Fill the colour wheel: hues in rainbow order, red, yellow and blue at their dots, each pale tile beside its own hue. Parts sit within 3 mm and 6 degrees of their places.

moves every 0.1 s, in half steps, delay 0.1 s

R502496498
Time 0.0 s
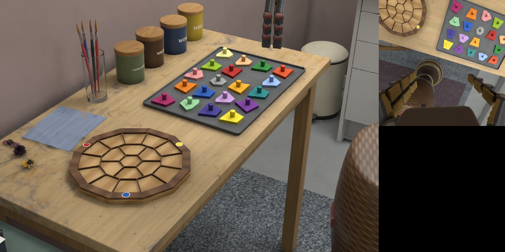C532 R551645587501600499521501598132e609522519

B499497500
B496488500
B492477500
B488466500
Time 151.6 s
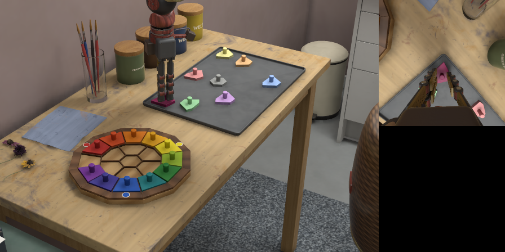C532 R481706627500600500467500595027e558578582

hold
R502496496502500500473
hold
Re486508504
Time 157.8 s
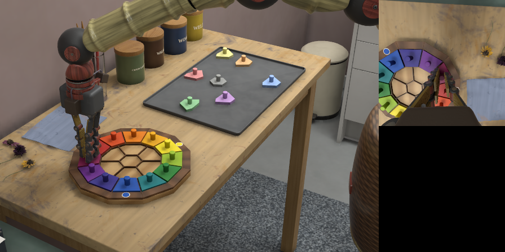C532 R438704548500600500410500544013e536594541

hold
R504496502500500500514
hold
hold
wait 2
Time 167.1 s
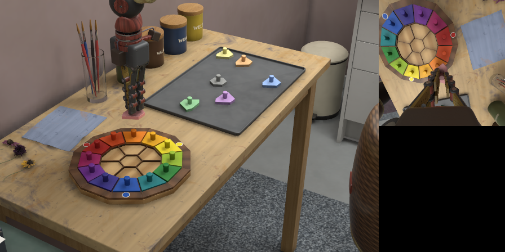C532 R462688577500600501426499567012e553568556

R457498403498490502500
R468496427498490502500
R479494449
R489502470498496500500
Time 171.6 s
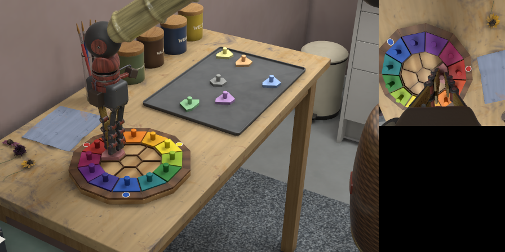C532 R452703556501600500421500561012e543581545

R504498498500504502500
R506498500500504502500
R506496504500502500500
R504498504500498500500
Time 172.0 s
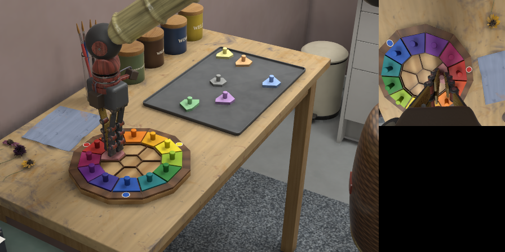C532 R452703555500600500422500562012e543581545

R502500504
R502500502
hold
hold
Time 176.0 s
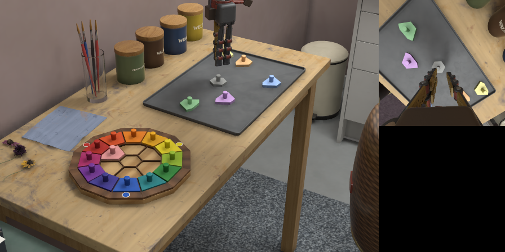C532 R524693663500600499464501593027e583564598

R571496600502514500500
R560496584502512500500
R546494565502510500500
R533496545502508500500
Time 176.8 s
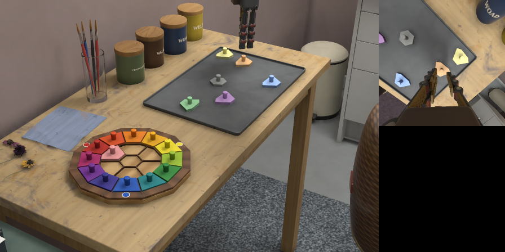C532 R543694691500600499477500597027e592572613

R502518498
R502516498
R500510496
hold
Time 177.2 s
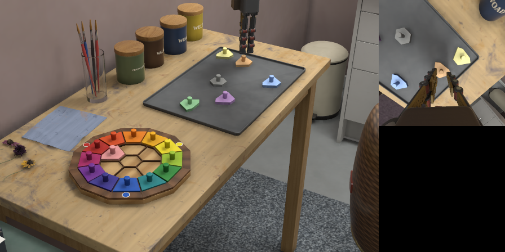C532 R543699691500600500476500597027e591574614

hold
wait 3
R502496496
hold
R502496494
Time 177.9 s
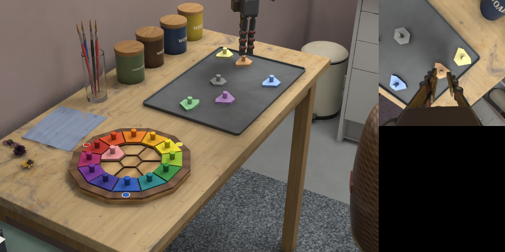C532 R543700691500600500476500597027e591575614

hold
hold
hold
R502506498
R500516498
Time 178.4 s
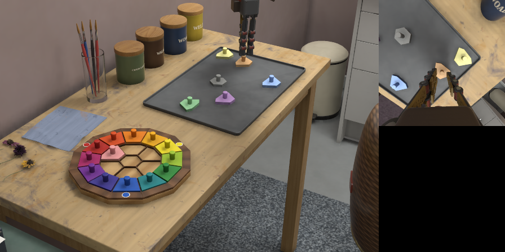C532 R543700690500600500476500597027e591574614

R502524496
R500524496
R502518498
R502510498
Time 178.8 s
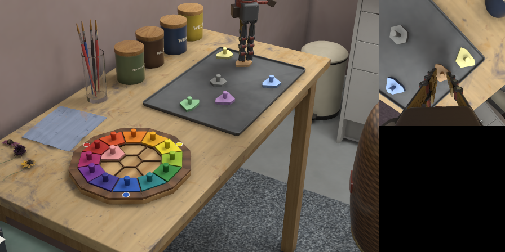C532 R543705690500600500476500597027e590577615

hold
hold
Re490506510
R502496498500500500473
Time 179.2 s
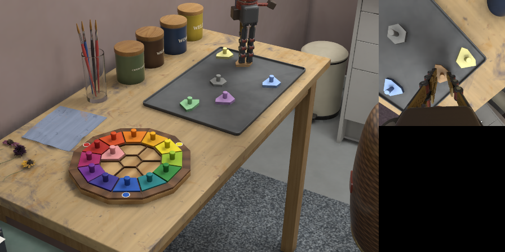C532 R543706690500600500476500597027e590578615

hold
hold
hold
hold
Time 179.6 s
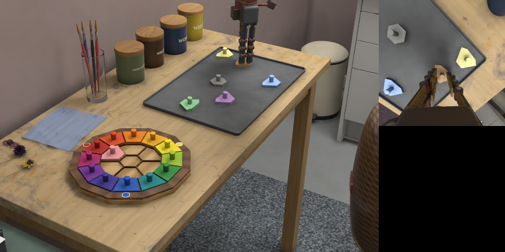C532 R543706690500600500476500597025e590578615

hold
hold
hold
hold
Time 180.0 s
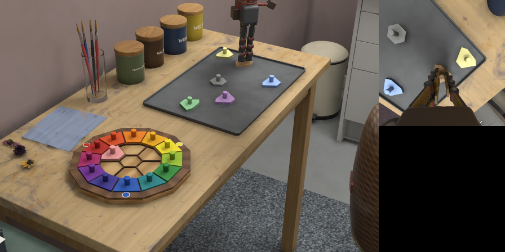C532 R543706690500600500476500597012e590578615

hold
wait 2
R500488498
R500478496
R500458494
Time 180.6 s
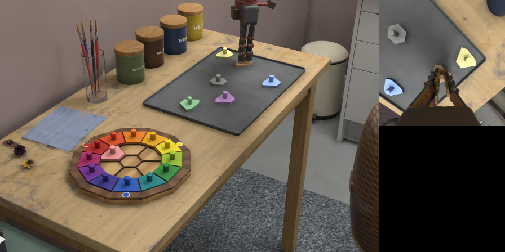C532 R543705690500600500476500597012e590578615

R498442488500502500500
R487430476500506500500
R477430459500510500500
R464446437500514500500
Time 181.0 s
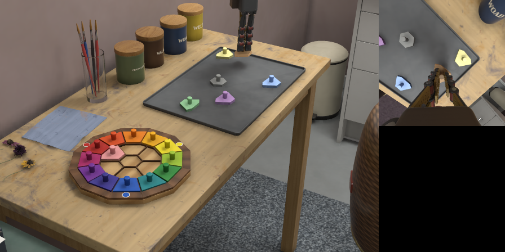C532 R541695687500600500479500598012e591571612

R452462419500518500500
R441482400498522500500
R431492386498526500500
R426496376498528500500
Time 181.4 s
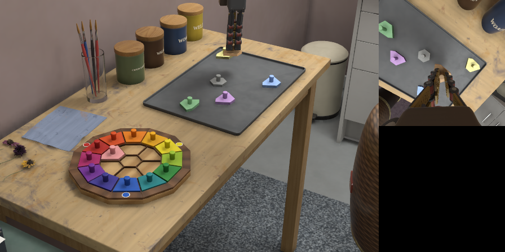C532 R531688671500600501492499600012e588563602

R424496372498530500500
R424496370498530502500
R422496372498530502500
R424496372498530502500
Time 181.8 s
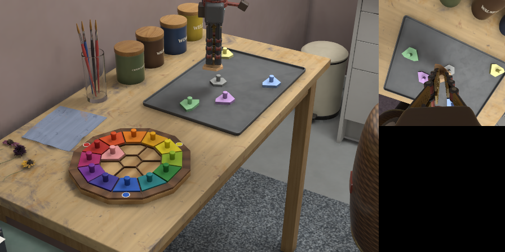C532 R515689646500600501513499599012e581558589

R422496372498530500500
R422498370498530500500
R422496370498528502500
R424496372498528502500
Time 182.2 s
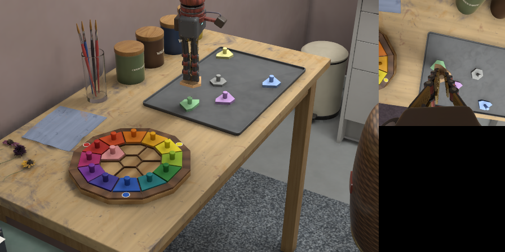C532 R500689620501600501533499594012e573557577

R424494372498530502500
R422496372498530502500
R422496372498530502500
R424498374498528502500
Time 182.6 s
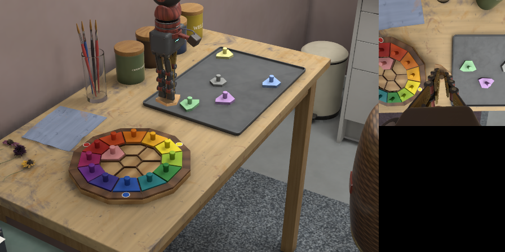C532 R484689595500600501552499586012e566558565

R429498380498528502500
R437496394498526502500
R445496410498522500500
R458496431498516502500
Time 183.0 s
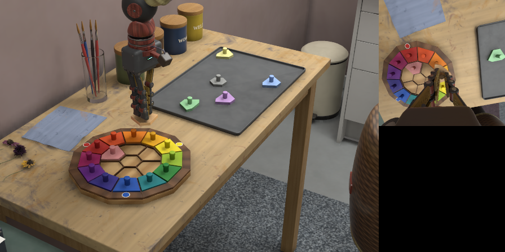C532 R470689572500600501567499574012e558562553

R471498451498512502500
R485502472
R494508488500504500500
R500516498
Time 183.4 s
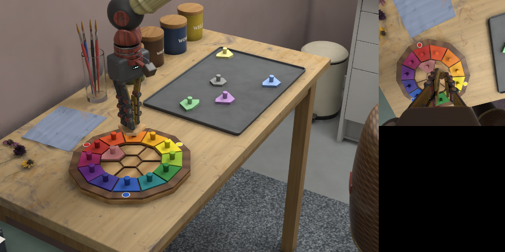C532 R464689562500600500572500569012e554565548

R500518500
R502520500
R502518500
R504510502
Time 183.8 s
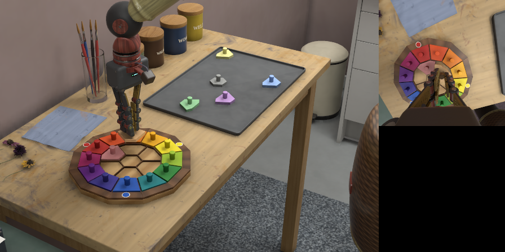C532 R464694562501600501573499569012e552567548

hold
hold
hold
hold
hold
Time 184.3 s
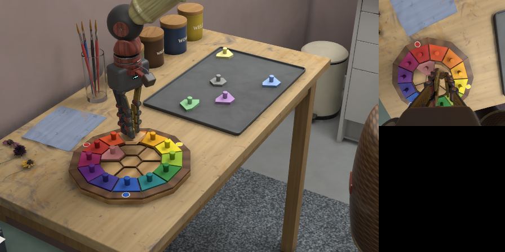C532 R464695562500600501573499569012e552568548

hold
R502496504
hold
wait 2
R504506502
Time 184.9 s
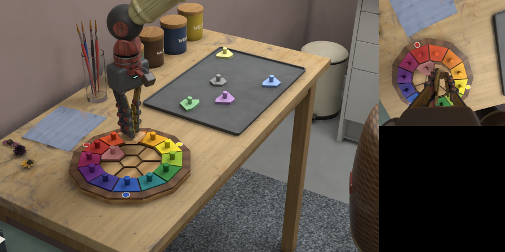C532 R464695562500600501573499569012e552568548

R504518502
R502528502
R500530502
R502526502
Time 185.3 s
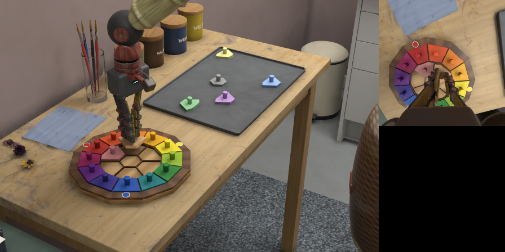C532 R464699562501600501573499569012e551570548

R504520502
R504510502
R504506502
hold
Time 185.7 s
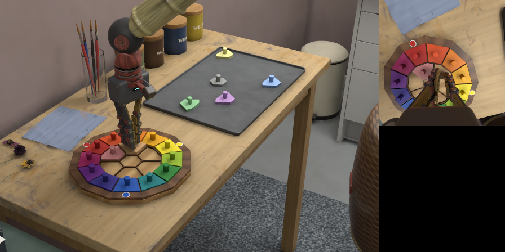C532 R464703562500600501573499569012e549572548

hold
hold
R502498502500500502515
hold
hold
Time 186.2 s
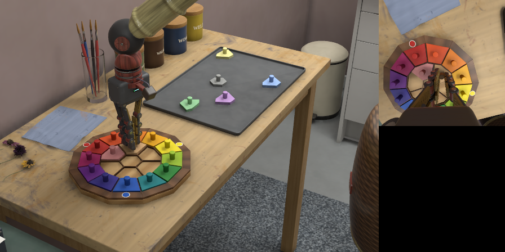C532 R464704562500600501573500569012e549573548

hold
hold
hold
hold
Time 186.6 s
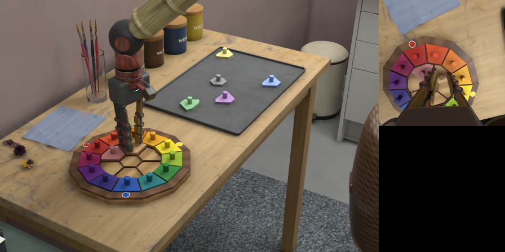C532 R464704563500600501573500569027e549573548

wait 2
R502492500
R504484502
R504470504
R506458510498498500500
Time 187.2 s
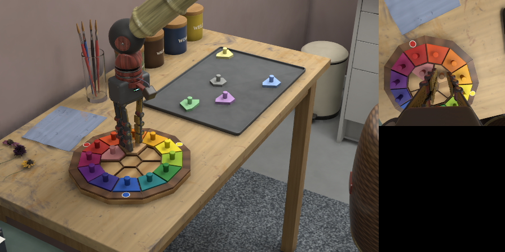C532 R464703562500600501573500569027e550572548

R513452524498494500500
R521456541500490500500
R532470563500484498500
R538484581500480498500
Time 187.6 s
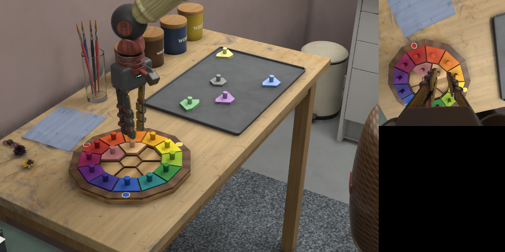C532 R466695567499600500570500571027e553567550

R547494603500476500500
R553494617502472500500
R560496624502470500500
R560496626502468500500
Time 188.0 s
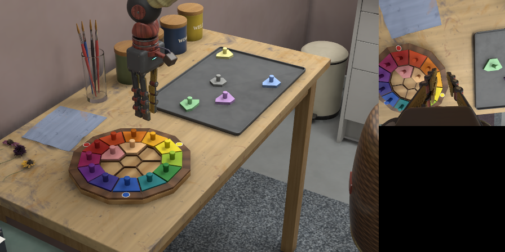C532 R474693585500600500557500582027e558564560

R562498628502468500500
R562498628502468498500
R562498628502470498500
R560496628502468500500
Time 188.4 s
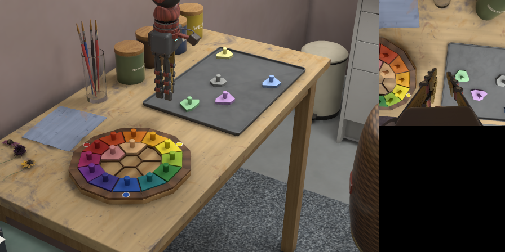C532 R486693611500600500538500593027e564563572

R560496628502468500500
R560494626502468500500
R560496626502468498500
R560496626502468498500
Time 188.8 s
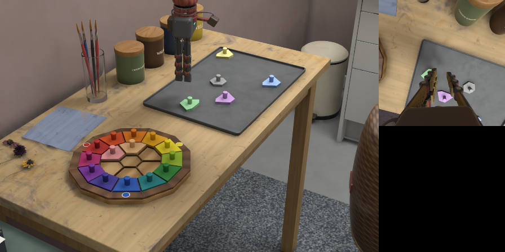C532 R497693637500600499517501599027e570565585

R560496626502468500500
R560496624502470500500
R562494624504470500500
R560496624504468500500
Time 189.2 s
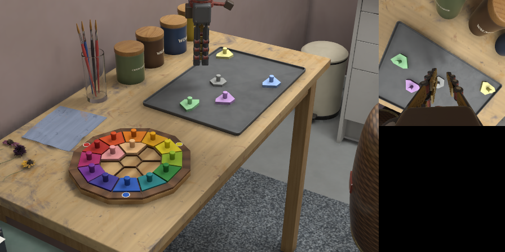C532 R509693663500600499495501600027e575571599

R560496622502468500500
R555496618502470500500
R551496607502474500500
R543496589504478500500
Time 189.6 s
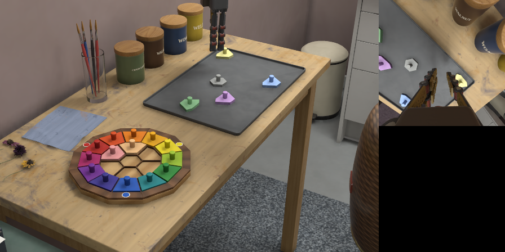C532 R521693688500600499473501596027e580581612

R534496567504482500500
R525494547502486500500
R515500526502492500500
R508508512
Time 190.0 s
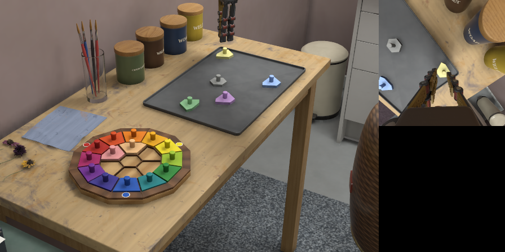C532 R528693703500600499461501592027e583589620

R504516502
R502518500
R502520498
R502518496
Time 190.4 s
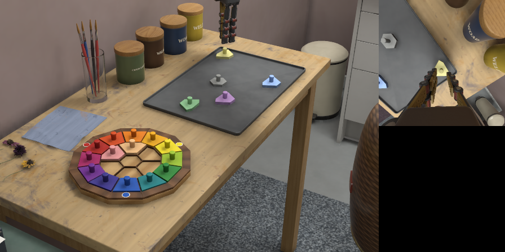C532 R529696706500600500460500591027e583592621

R502510496
hold
hold
hold
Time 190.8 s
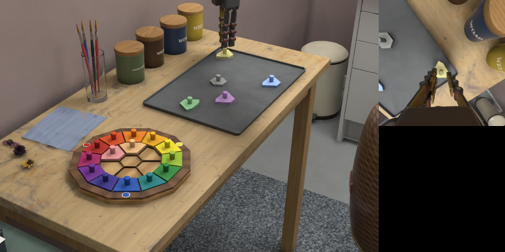C532 R528700706500600500460500591027e583594622

hold
R502496496
R502496494
R502494492
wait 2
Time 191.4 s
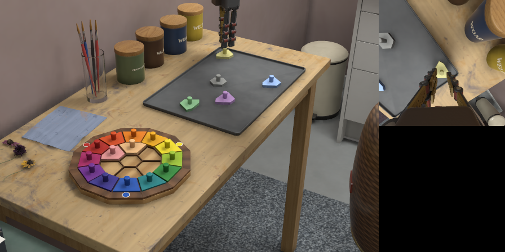C532 R528699705500600500460500591027e583593621

hold
R502506496
R502518496
R500526496
R500524496
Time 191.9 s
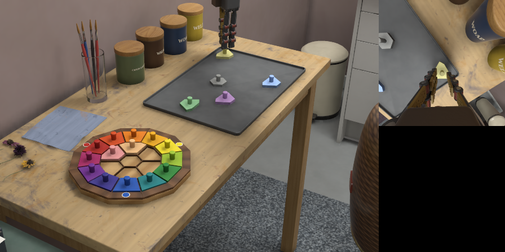C532 R528701705500600500460500591027e583594622

R502516496
R502508496
R502502498
hold
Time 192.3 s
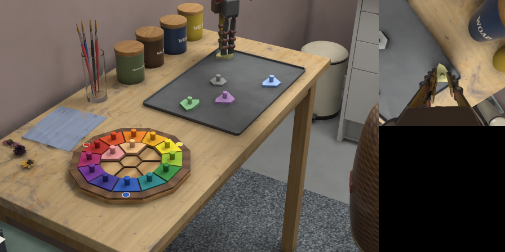C532 R528706705500600500460500591027e582596622

hold
R502494498500498500473
hold
R502496496500500500500
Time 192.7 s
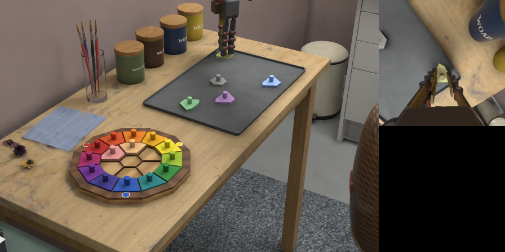C532 R528706705500600500459500591027e582597622

hold
hold
hold
hold
